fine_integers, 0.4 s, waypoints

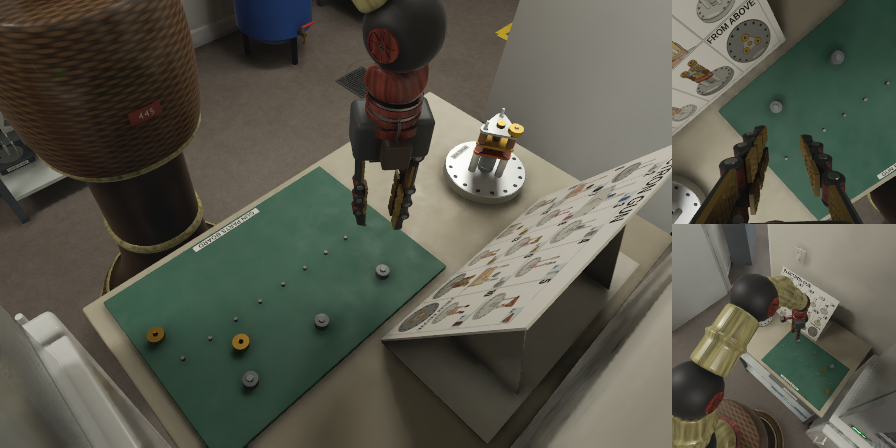R 654 127 137, 0 1 -100, -59 -81 0, 37. Base. Camera 935 -236 666, -45 44 -78, 68 73 2
65433,12660,13662,-29795,9791,94,3725,0,0,0

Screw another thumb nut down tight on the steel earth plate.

64098,-1498,11058,-31146,4170,126,3725,20,-1,0
